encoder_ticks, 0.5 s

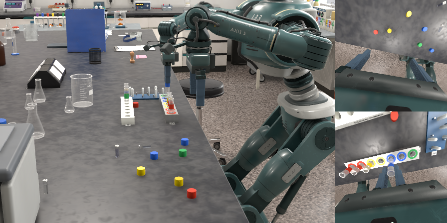R joints 93 63 -100 118 -92 83 -124, 394 -262 127, 0 0 -100, 0 -100 0, 19. L joints 106 83 -90 101 95 -105 18, 387 458 253, 0 -1 -100, -1 -100 1, 110. Torso joints 297. Base. Camera 600 1770 613, -10 -95 -29, -99 10 0
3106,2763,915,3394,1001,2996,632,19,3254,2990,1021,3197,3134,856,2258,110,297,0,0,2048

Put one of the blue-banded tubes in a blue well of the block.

3092,2759,909,3388,989,2984,631,11,3255,2990,1021,3197,3134,856,2258,110,297,0,0,2048
